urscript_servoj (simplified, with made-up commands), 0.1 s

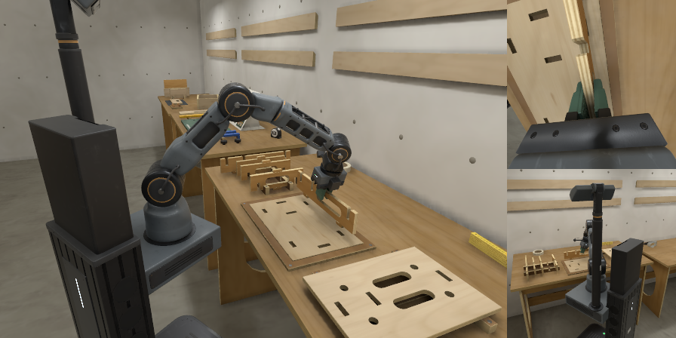R joints 45 37 85 20 64 -112, 463 -315 101, 17 27 -95, 85 -53 0, 12. Torso joints 471. Base. Camera -435 -729 563, 73 58 -36, 62 -78 0
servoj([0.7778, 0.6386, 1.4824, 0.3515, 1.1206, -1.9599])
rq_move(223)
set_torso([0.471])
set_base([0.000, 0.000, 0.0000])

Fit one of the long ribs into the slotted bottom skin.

servoj([0.7810, 0.6647, 1.4924, 0.3520, 1.0858, -1.9895])
rq_move(255)
set_base([0.000, 0.000, 0.0001])
